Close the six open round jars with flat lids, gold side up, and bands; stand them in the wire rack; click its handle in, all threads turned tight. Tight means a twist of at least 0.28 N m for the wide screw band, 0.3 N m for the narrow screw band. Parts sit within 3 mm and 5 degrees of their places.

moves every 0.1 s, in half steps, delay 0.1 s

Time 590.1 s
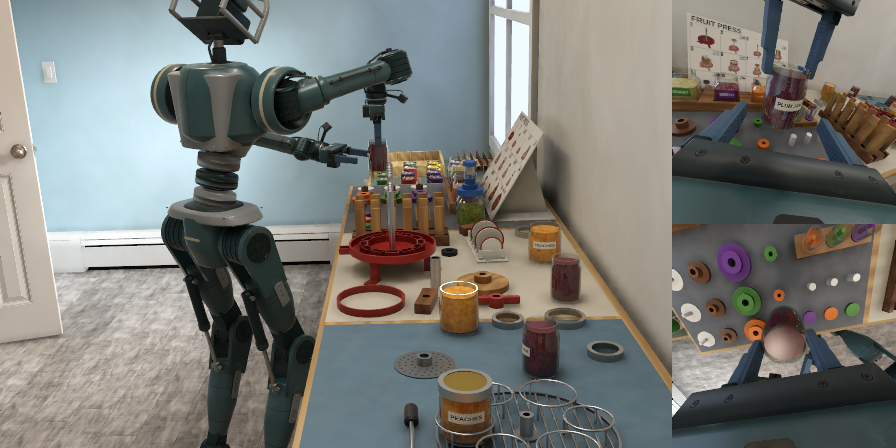C516 R526623883500600499497499400060e538555809 L518632888590508458458500409098e396607925

R454506522 L525500496e525492494
R465502515 L511500500
R478502507
R490500503
R497498501
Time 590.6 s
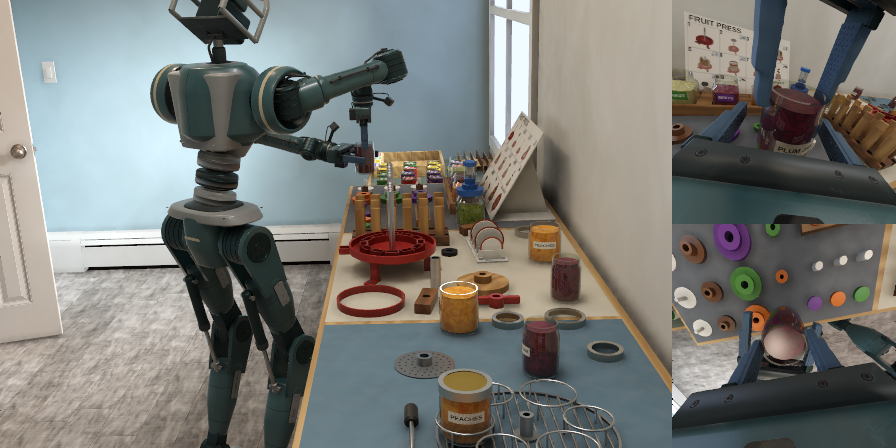C516 R517625887500600499497499400060e535555816 L523632887591508458458500409098e403606923

hold
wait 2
L495502496
L493502495500500500460
L494502498500500500460
L498502499500500500460
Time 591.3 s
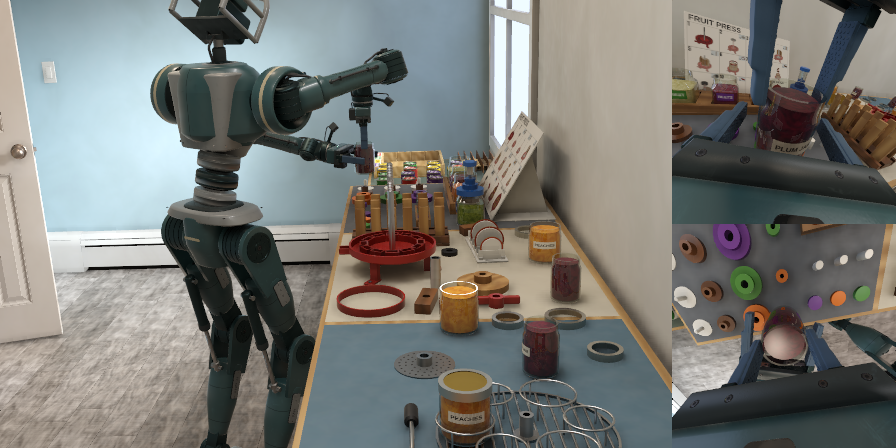C516 R517625887500600499497499400060e535555816 L522633887591508458458500409094e402607923

L498502499500500500460
L500500500500500500460
L500498500502500501460
L500498500500500500490
L500500500500500500490
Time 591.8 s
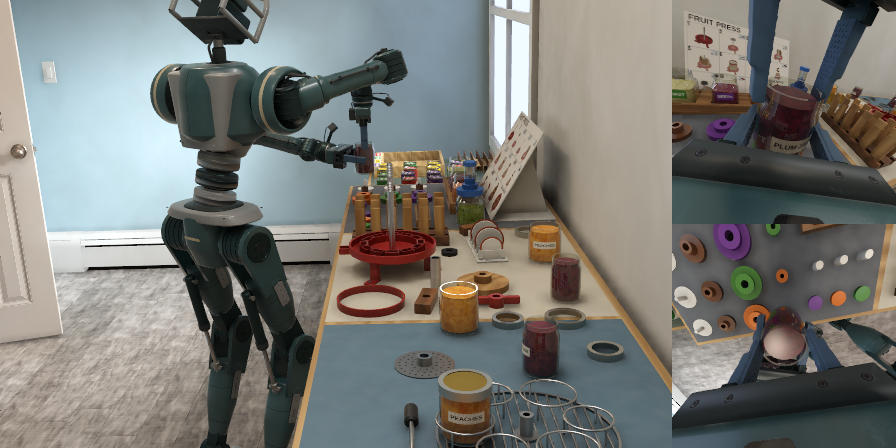C516 R517625887500600500497500400060e535555816 L522633887591508459458500409066e402607923

L500500500500500500490
hold
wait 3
R498500499500500500516
hold
hold
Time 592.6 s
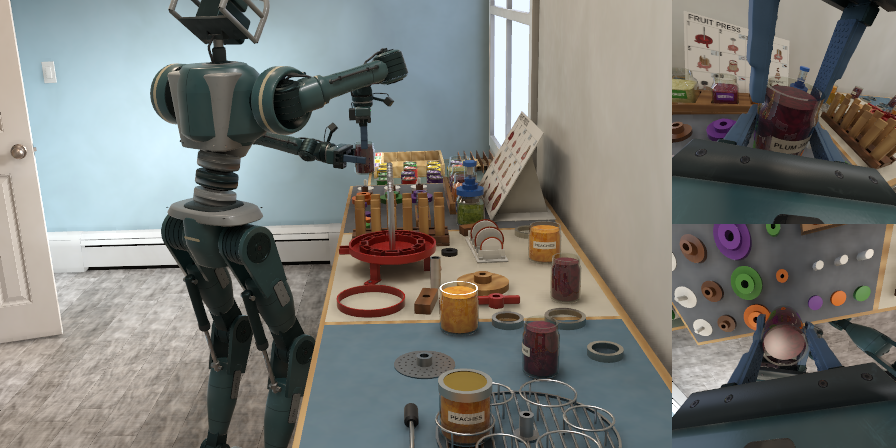C516 R517625887500600500497500400064e535555816 L522633887591509459458500409065e402607923

R501500498
R501492498
R500478500
R508460488500494500496
R522448468499484502500
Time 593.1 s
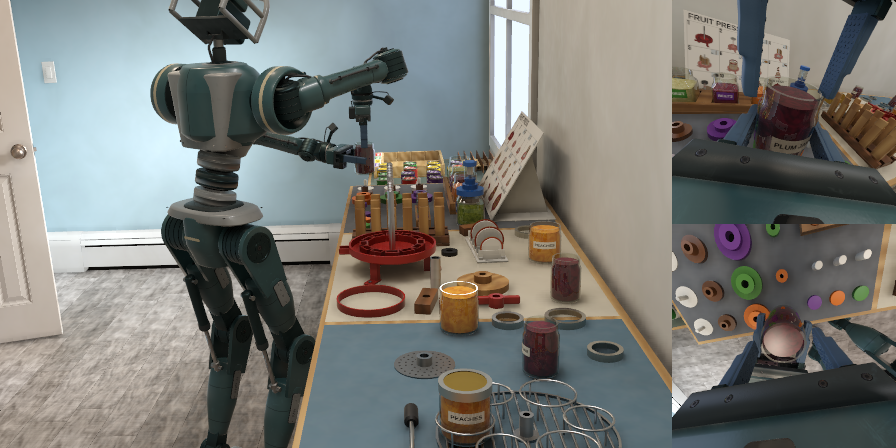C516 R517623887500600499497499400076e535554816 L522633887591509458458500409065e402607923

R543454439501474504500
R560476413500464506500
R572494398499456508500
R575500395497454508500
R573500394497454508500e508516399
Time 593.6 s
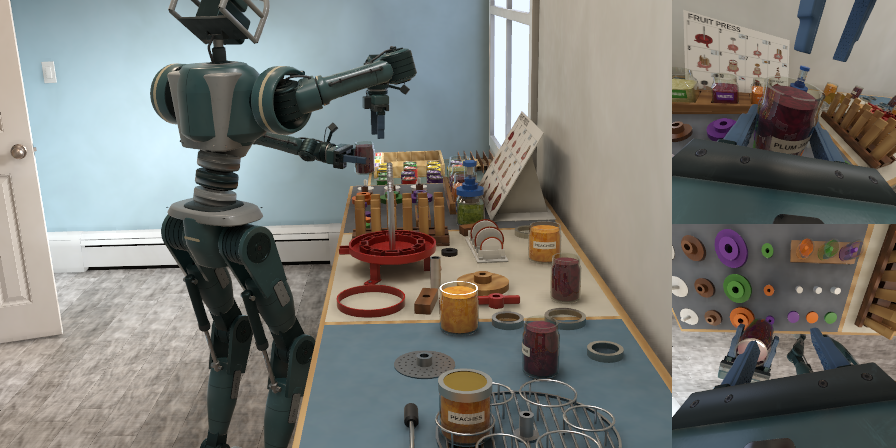C516 R529614870496600499523500403072e541554796 L522633887591509458458500409065e402607923

R574500393495454507500e501514407
R574500393495452507500e496516416
R576500393495452507500
R576500393494454506500
R576500393494454504500
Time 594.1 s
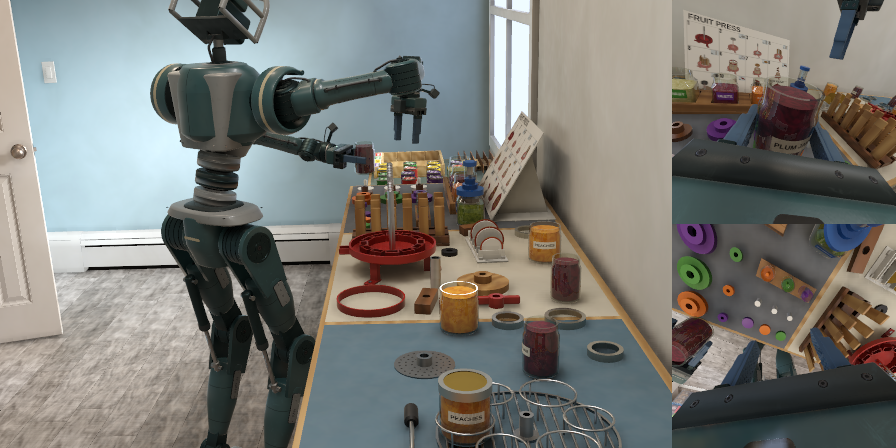C516 R549614841491599493562500421072e541559771 L522633887591509458458500409065e402607923

R573508394494454504500
R573518394494454504500
R574532399495454502500
R573546403493456502500
R567562407493460502500
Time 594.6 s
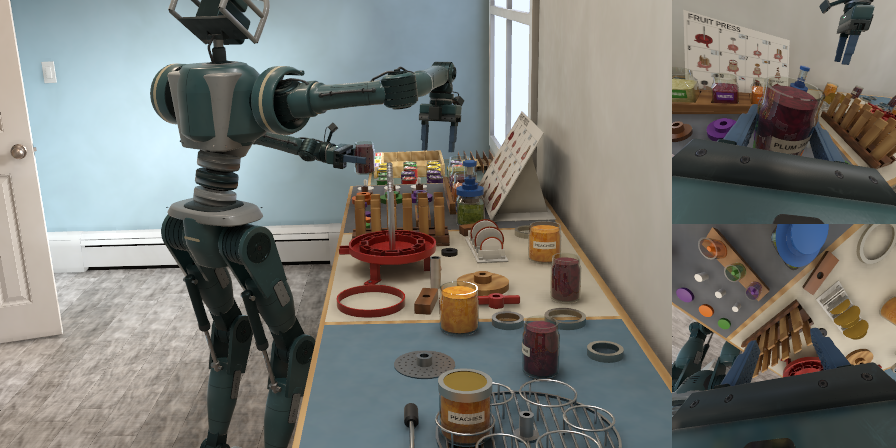C516 R569618813491598484588500453072e537565757 L522633887591509458458500409065e402607923

R562576414493462502500
R557588423496466501500
R553594429496468499500e498512499
R548592436496472499500e502510505
R543582445496474499500e506510513
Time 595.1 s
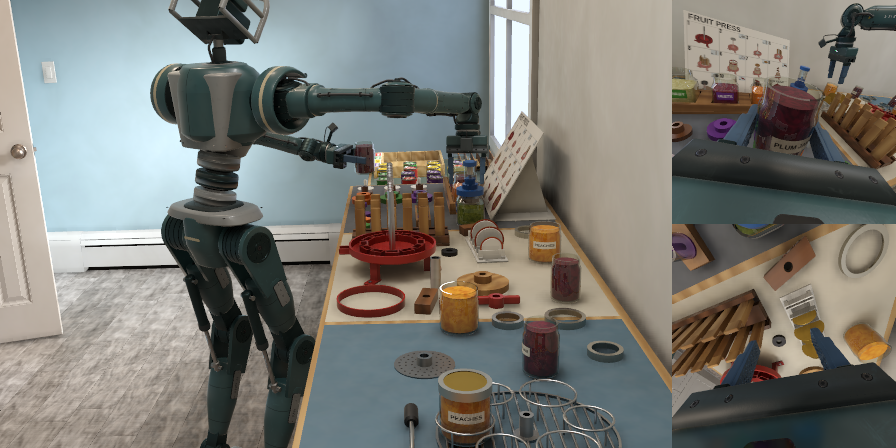C516 R585638791496597477599501484072e535569752 L522633887591509458458500409065e402607923

R532566458496480499500
R522542474499488497500
R512522485501494498500
hold
R500502500500498500500
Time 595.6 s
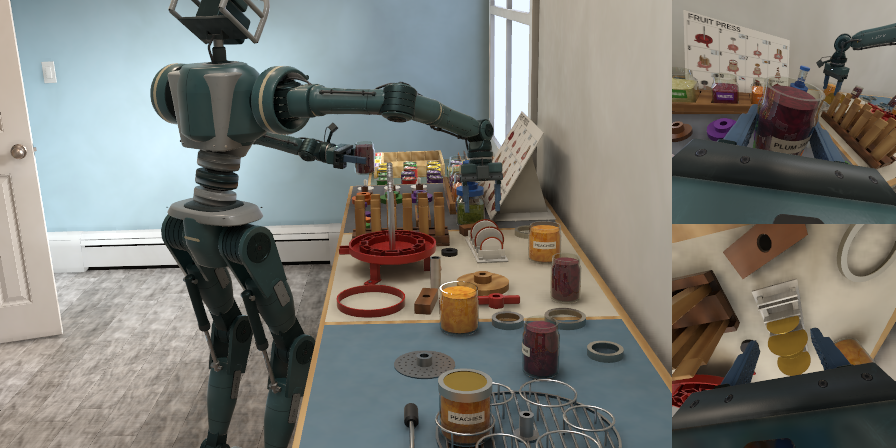C516 R593653781500597474600500499072e536572755 L522633887591509458458500409065e402607923

hold
hold
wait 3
R499498502
hold
hold
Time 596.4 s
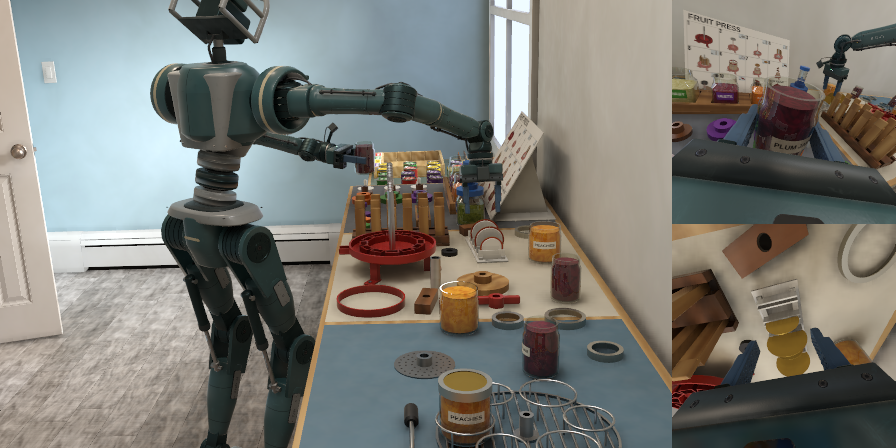C516 R593654781500597474600500500072e536572755 L522633887591509458458500409065e402607923

hold
R498508499
R499520497
R499536497
R499546497
R501544498
